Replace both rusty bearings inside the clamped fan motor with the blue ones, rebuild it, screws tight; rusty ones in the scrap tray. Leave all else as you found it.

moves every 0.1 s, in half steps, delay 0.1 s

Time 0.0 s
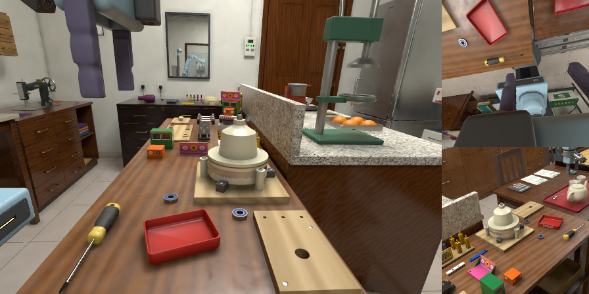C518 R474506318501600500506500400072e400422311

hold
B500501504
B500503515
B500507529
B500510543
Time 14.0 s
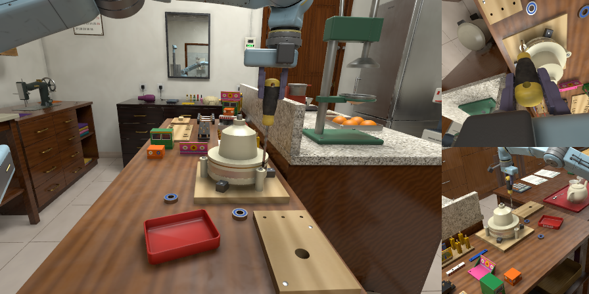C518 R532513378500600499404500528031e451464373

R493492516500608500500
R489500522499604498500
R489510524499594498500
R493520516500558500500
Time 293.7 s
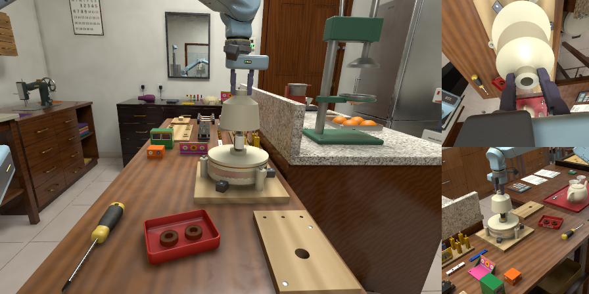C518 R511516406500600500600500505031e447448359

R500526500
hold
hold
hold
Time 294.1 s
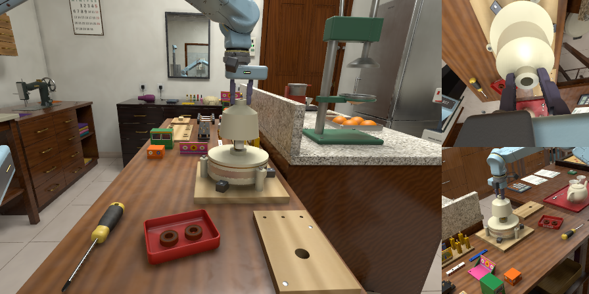C518 R511521406500600500600500505031e449450358

R499506498
R499514498
R502524499
R502528499
R500532500
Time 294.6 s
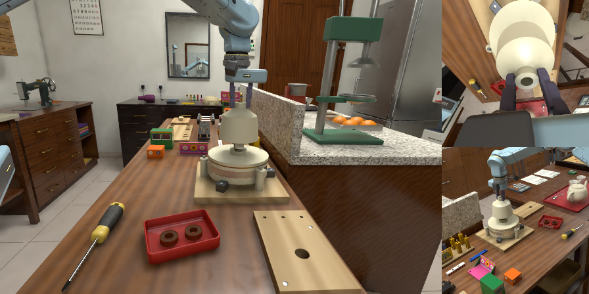C518 R511525406500600500600500505031e450451358

R498534501
R500534500
R500532500
R500526500
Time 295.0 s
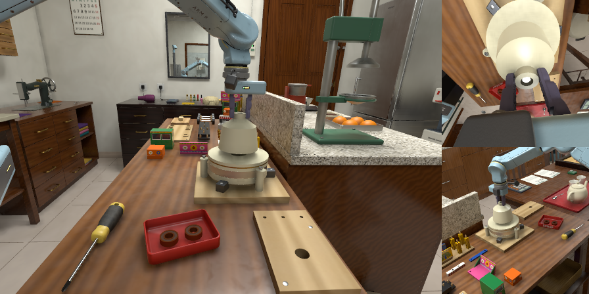C518 R511532406500600500600500505031e451454358

R500520500
hold
R499506498
hold
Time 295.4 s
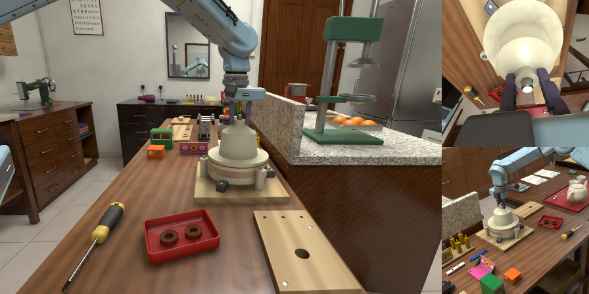C518 R511534406500600500600500505031e452455358

hold
R500500500
hold
hold
hold
R500500500500500500510
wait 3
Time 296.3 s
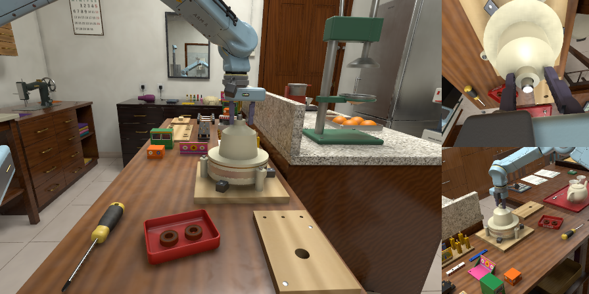C518 R511534406500600500600500505041e452455358

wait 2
R497502500
R496500498
R496488498
R498476501
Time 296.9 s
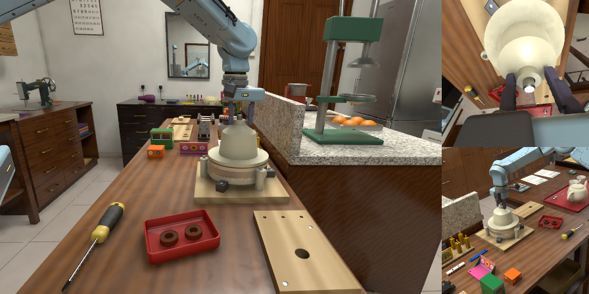C518 R511534406500600500600500505041e451454358

R498470501
R497472497
R488482476496500501500
R473496455490500500503
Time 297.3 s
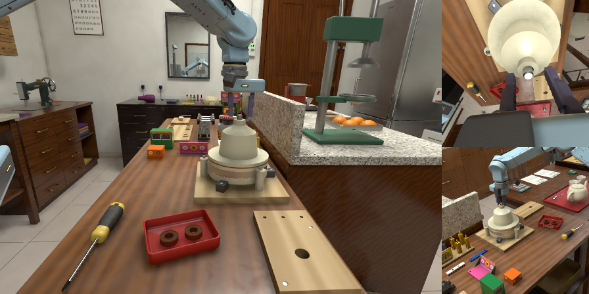C518 R510528405500600500600500505041e450452358

R456508430484500500500
R441516414479500499504
R428524409473500499500
R422530414470500498500
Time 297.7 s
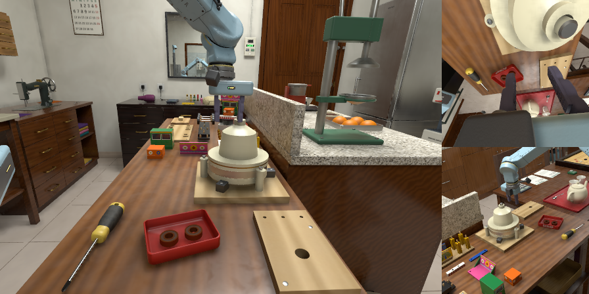C518 R499531389501599486600500505045e444442353

R420534421467500498500
R417536423463500499504e473476517
R416538432463500499500
R413542437463500499500
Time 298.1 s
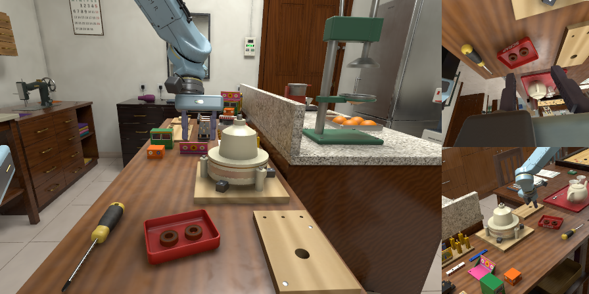C518 R479540370502591460600500505049e436434355

R411546444463500499500
R409548448463500499500
R409550455465500498500
R406552460467500498500
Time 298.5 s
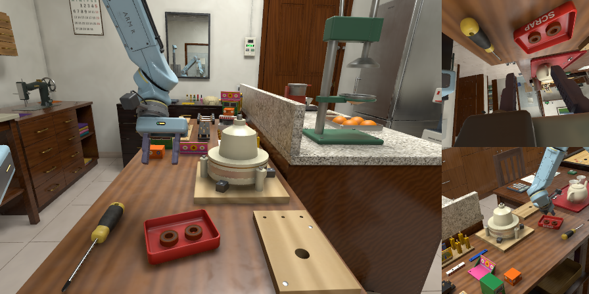C518 R462548360502580440600500504049e434435363

R411552470473498499500e509546562
R420550478479498499500e513552557
R433544485483500498500
R452536492489500499500
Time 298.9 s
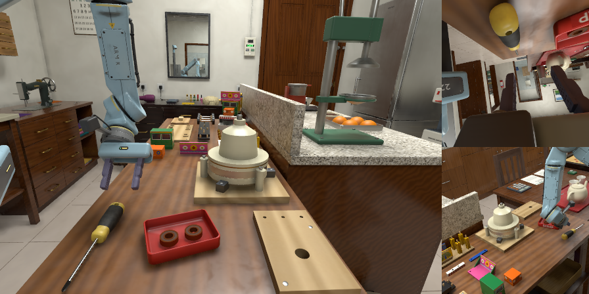C518 R444560354504567426600500505049e435444377

R473532496
R492528499498500501500
R500518500
hold
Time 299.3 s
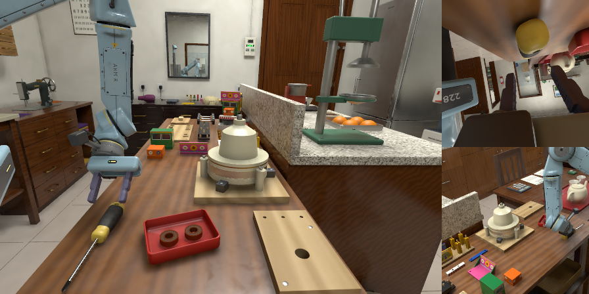C518 R439566353504564423600500505049e437452383

hold
hold
R508514506500504500500
R513528510500508500500
R511536507
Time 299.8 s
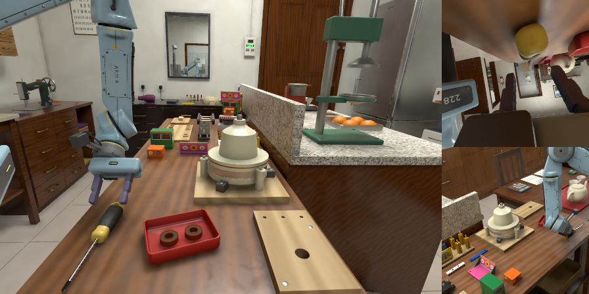C518 R440567354503564423600500504049e438453384

R504534502
R503534500
R503532500500500500490
R504520499
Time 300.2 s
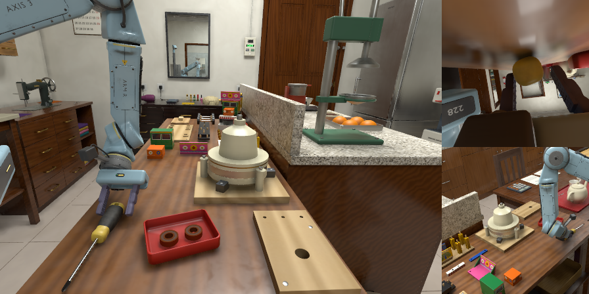C518 R441575354501564423600500501049e442461386

R507506499
R506500501
hold
R500500500
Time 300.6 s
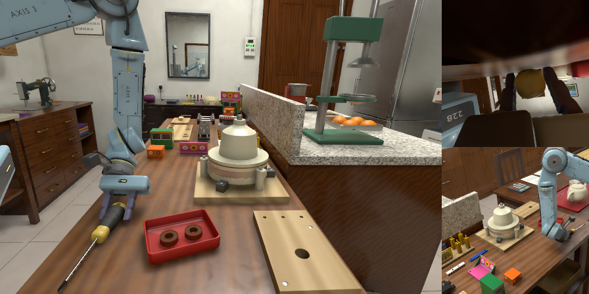C518 R442577355501564423600500501039e443463386

R500500500500500500461
hold
hold
hold
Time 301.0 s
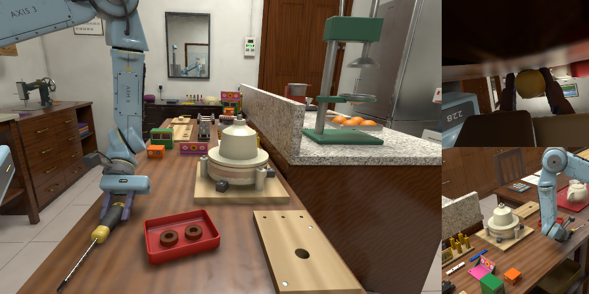C518 R442577355501564423600500501034e443463386

hold
hold
R499486498
R503472500
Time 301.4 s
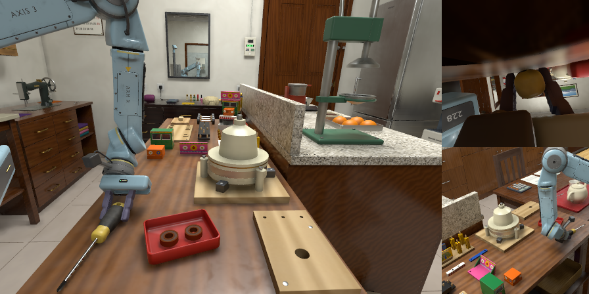C518 R442577355501564423600500501033e443463386

R523460502507500499500
R545454507513500500500
R568446511523500500500
R584442517531500500500
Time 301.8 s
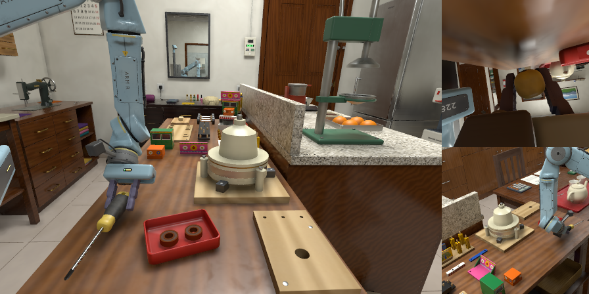C518 R449568356501569428600500502033e441451377

R592436518540500501500
R591436516542498502500e494438394
R592432515547498501500e493448387
R590434512550500501500e493460387
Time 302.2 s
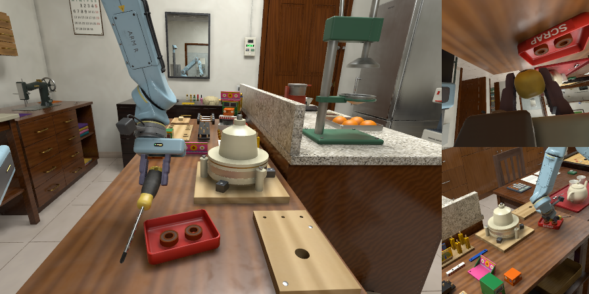C518 R466556359501585448600500502033e440439360

R593432510552500501500e497474382
R593434507555498501500e502490379
R593440504559498503500e512510379
R598444503564498502500
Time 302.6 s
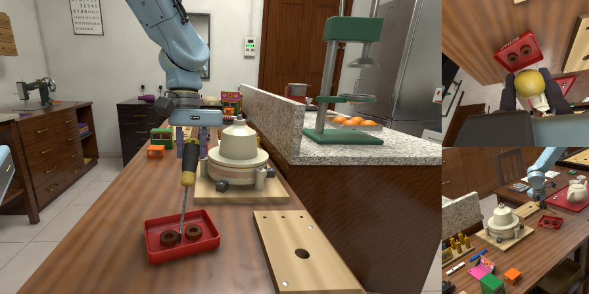C518 R486541361501599483600500504033e439433335

R602454505567500503500
R607460508568500504500
R605474518565498504500
R595488528557498503500
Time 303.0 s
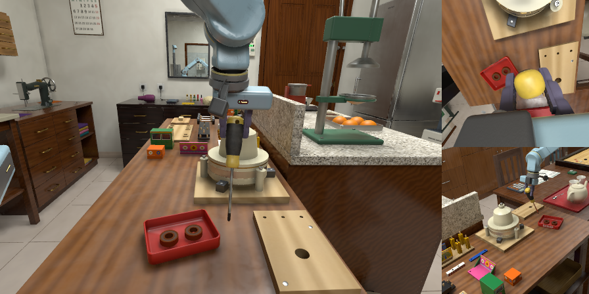C518 R511529362498593536600500505033e448450307

R573500533541500503500
R548510533525500503500
R522526524514500501500
R508540509
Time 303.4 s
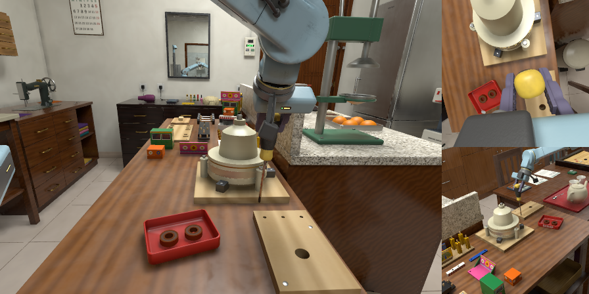C518 R524529368496581559600500506033e456465305

R502534499493502501500
R499522496480500498500
R500512490459500497500
R501508479438500496500
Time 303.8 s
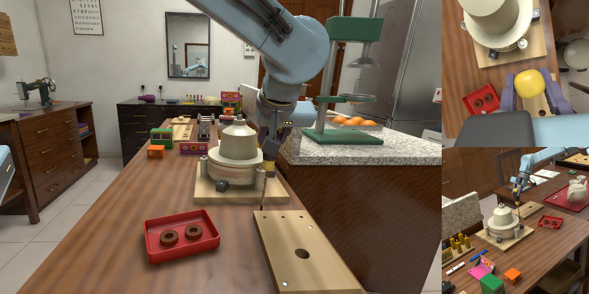C518 R525536367497586551600500506033e457463311

R501502473424500495500
R502498470422500493500
R504496479448500496500
hold
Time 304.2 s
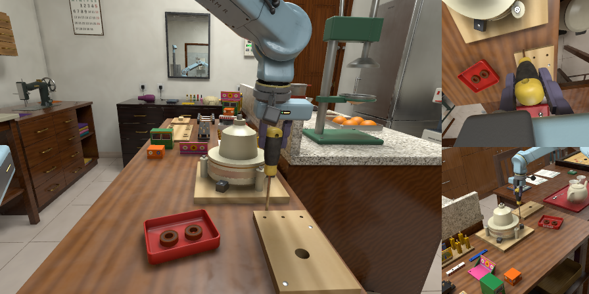C518 R525537363499600509600500505033e456456328

R501500504494500499500
R499502514
R498510517499498498500
R499518508
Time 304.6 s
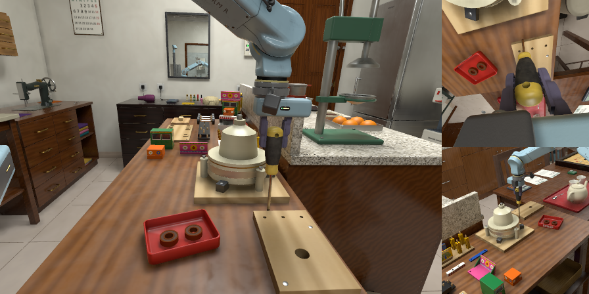C518 R525537364500600499600500505032e456456334

R498516501
hold
hold
R500494500
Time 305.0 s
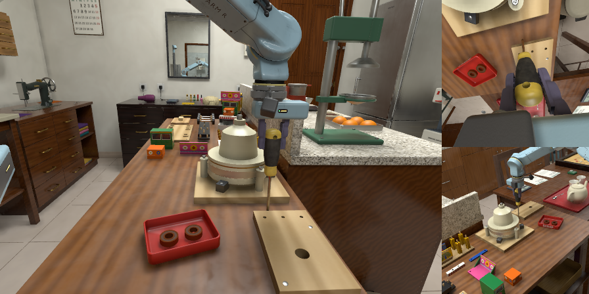C518 R525538365501600499600499506031e456456334

R500476503501498502500e497496493
R500448510501482502500e492488496
R500432518500460500500e491482505
R502426532500438500500e497492503
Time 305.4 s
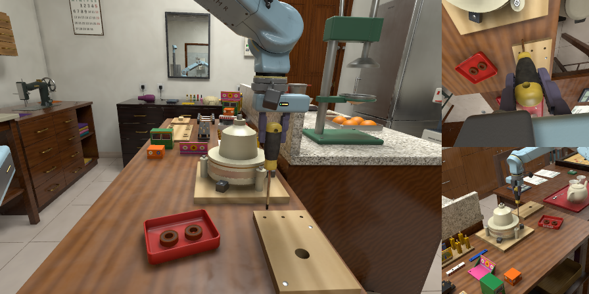C518 R525533365500600500599500512031e455455333

R503424539498422501500e502502506
R505430545500420503500
R506440555500426503500
R505462553501442502500
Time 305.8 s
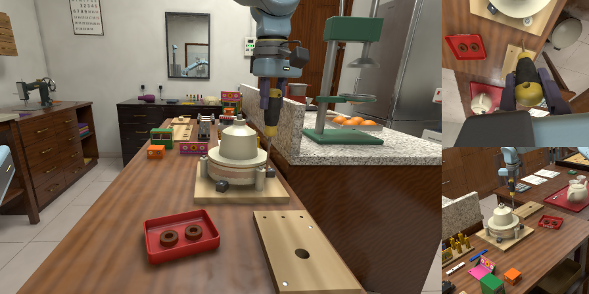C518 R526515375499600499576501565031e455455339

R501488543500462500500
R500508526500480500500
R500520513500492500500
R501518502
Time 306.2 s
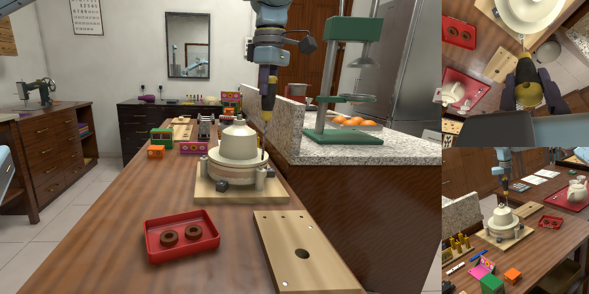C518 R526513383499600498557502582031e456457344

R500508500
hold
R500500500
hold
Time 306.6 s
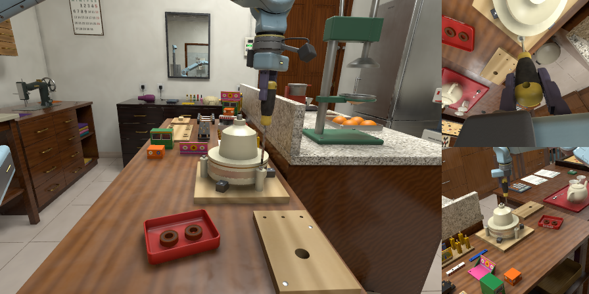C518 R526515383499600498557502582031e456457343

hold
R497512497
R496524495
R497518497
R499508498
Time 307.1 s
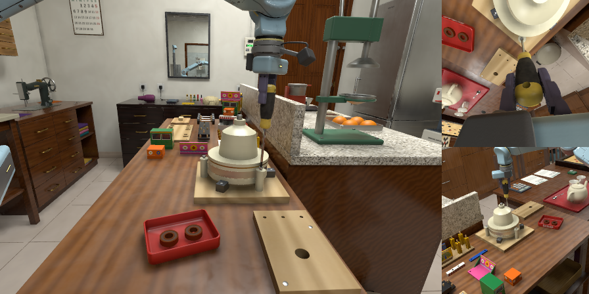C518 R526517382499600499557501582032e456457342

hold
hold
R495510504498540501500e492490519
R491510508498582501500e487482531
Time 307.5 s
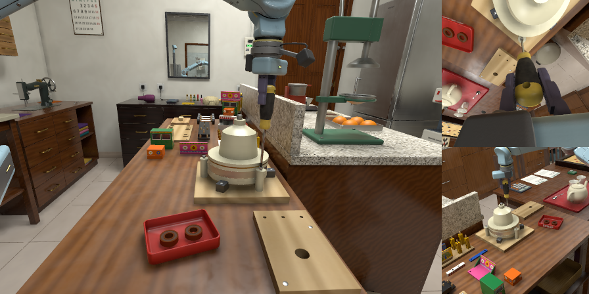C518 R526517382500600499560501580031e456457342

R492508512498600501500e487486529
R494508512498602501500
R496508514498604501500
R499508514497606503500
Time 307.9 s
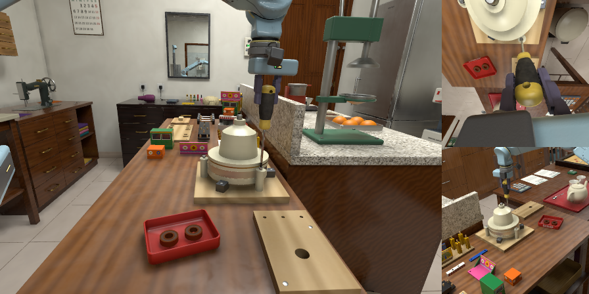C518 R524518385500600501598500519031e453453347

R501508514497604503500
R504508515497608503500
R506508513498608501500
R509508511500610503500
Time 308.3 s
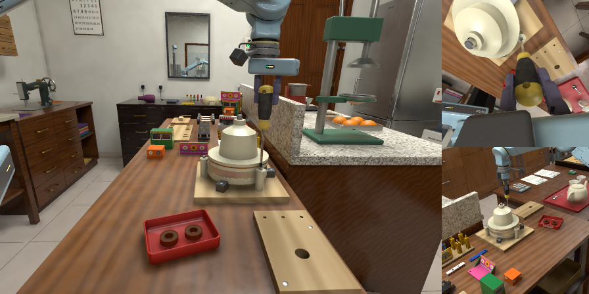C518 R525518388500600501577501436031e452454354

R512508508500608503500
R513508507500610503500
R515508506498610501500e508522519
R514508501498610501500
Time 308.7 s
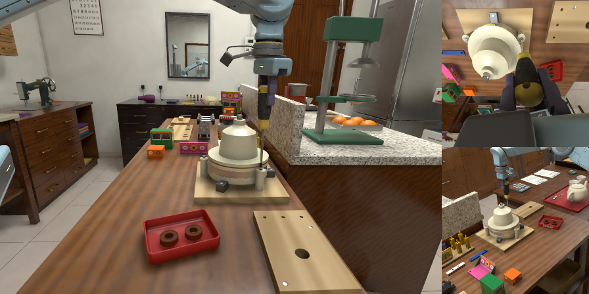C518 R528518390501600502516502401031e452456358

R516508497500608503500
R515508493500610503500
R514508491498610501500
R511508488498610501500
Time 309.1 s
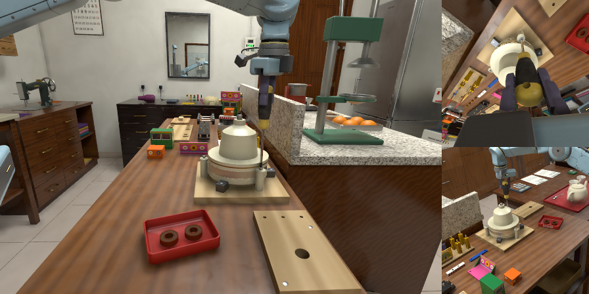C518 R531518389501600501440502420031e453460361

R509508485498610501500
R506508485498610501500
R503508485498612501500
R500508484498610501500
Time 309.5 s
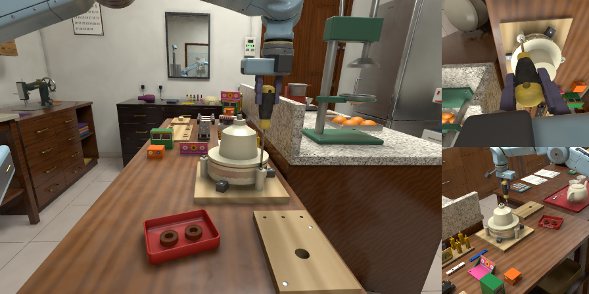C518 R532518386502600501401502487031e454461363

R496508485498612501500
R491508486497610500500e492486509
R493502488498590501500
R497492493498548501500
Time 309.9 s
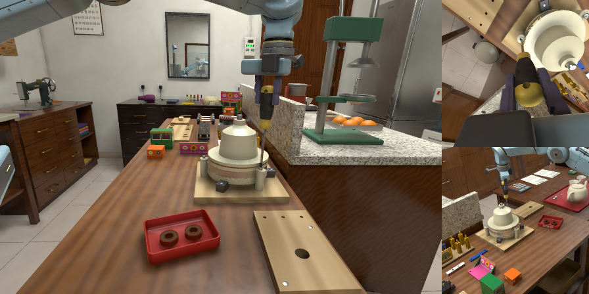C518 R531518383501600500426501568031e452459365

R501486502498492501500
R503486507499438498500
R507496512500404500500
R507500515500394500500
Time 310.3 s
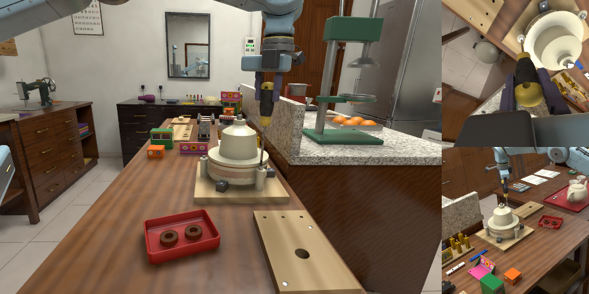C518 R532516383501600499412502547031e452459365

R503500516500394500500
R498498517501392502500
R494500515501394502500
R493502513500394500500
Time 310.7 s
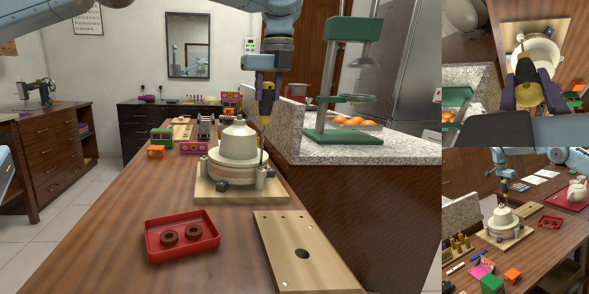C518 R532516387501600501408501460031e454461363

R490498513500392500500
R488500510500392500500
R485500507501390502500
R485498504501392502500
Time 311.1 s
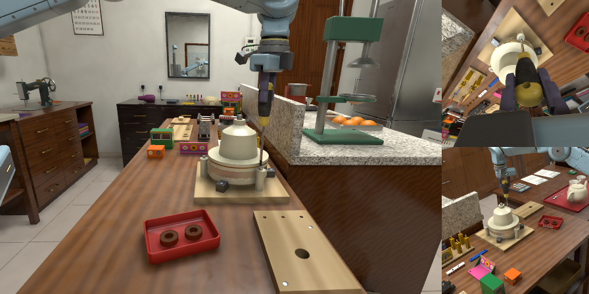C518 R530516389501600501457501410031e453459362

R486500501502392499500
R483500498502390499500
R483498495500392500500
R487498493500392500500e501488473
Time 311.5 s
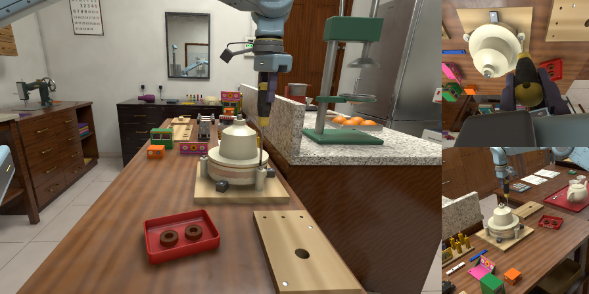C518 R527516389500600501536501407031e452456358

R487500490500392500500
R489500486501392502500
R494500487501392502500
R497500487502396499500
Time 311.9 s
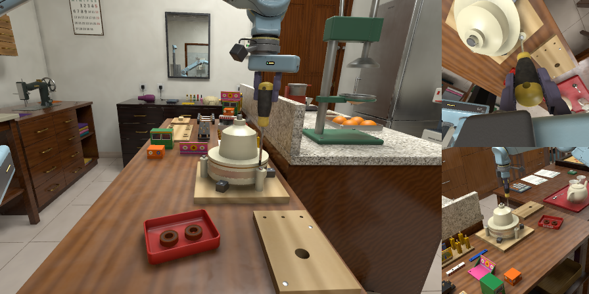C518 R524516387498600500592502462031e452453353

R499498486502398499500
R500498484500396500500
R506500485500398500500
R507500487501398502500
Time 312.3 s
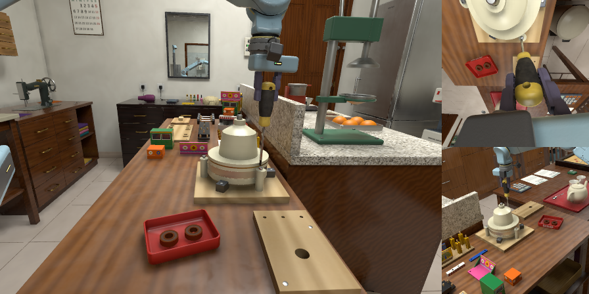C518 R524516384499600499593502537031e453453348

R508500488501404502500e513516474
R508500494500434500500e514516476
R505500496500474500500e506508488
hold
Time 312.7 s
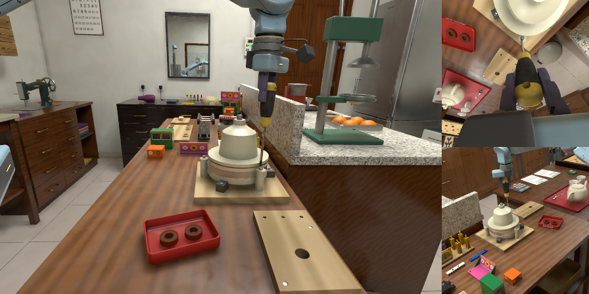C518 R526516382499600498558502582031e455455344

hold
R501512502
R501520504500506500500
R496518508502540499500e492490522
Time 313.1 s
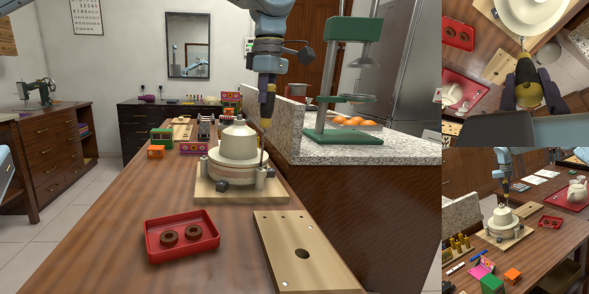C518 R526517382499600498558502582031e456456344

R489510509502578499500e479474540
R489510512499598498500e479478540
R493510513498602501500e488492533
R497510513500606503500e494500528
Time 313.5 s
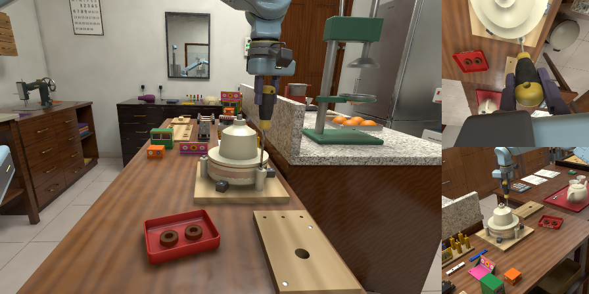C518 R524518385501600500596499529031e451452351

R500510516498608501500e497504528
R501510517497610503500
R504510515498610501500
R507510512500610503500
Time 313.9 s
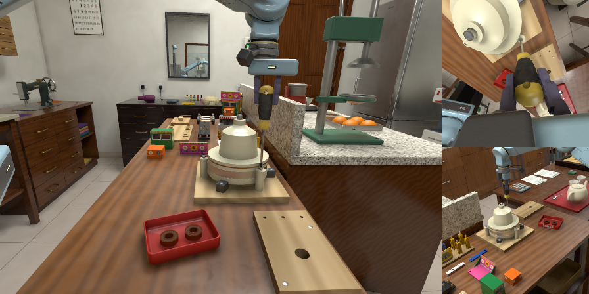C518 R525518388501600500592499460031e451452355

R510510510500612503500
R512510508500614503500
R512510506500616503500
R514510504500616503500
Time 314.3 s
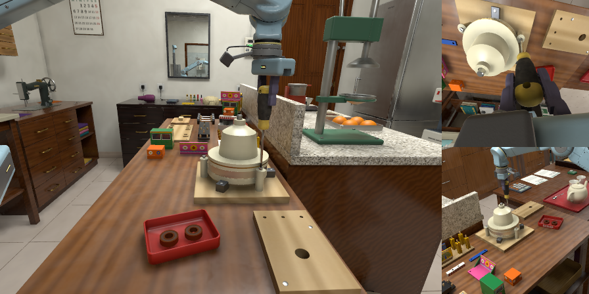C518 R527518390501600501522500402031e451456362

R514510501500614503500
R514510499500616503500
R513510494500614503500
R511510491501612502500
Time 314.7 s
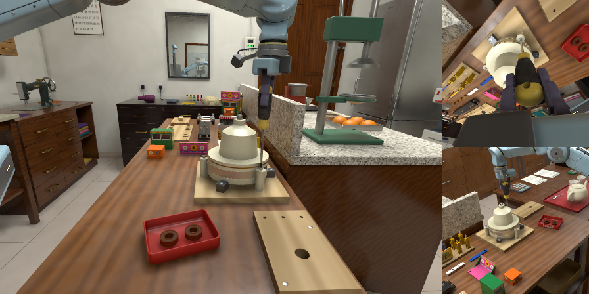C518 R530518389501600500451500413031e452459365

R508510488501610502500
R506510488501610502500
R504510489500610503500
R501510486501610502500
